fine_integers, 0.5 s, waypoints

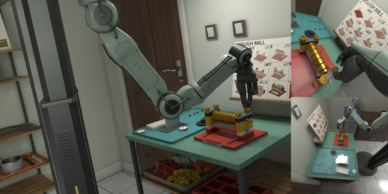R 642 98 932, -1 0 -100, 62 78 0, 32, tips 20 30 148, 31 82 150, 8 82 149, -13 48 80. Base. Camera -1 -1158 1300, 16 97 -20, 97 -19 -16
64219,9799,93219,-10284,-29624,8,3238,1971,3042,14845,3086,8214,14978,795,8165,14949,-1335,4825,7985,0,0,0

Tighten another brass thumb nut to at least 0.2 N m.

64301,9618,93097,-10073,-29692,-21,3255,1946,3085,14846,3085,8169,14977,796,8172,14946,-1361,4851,7948,6,0,-6
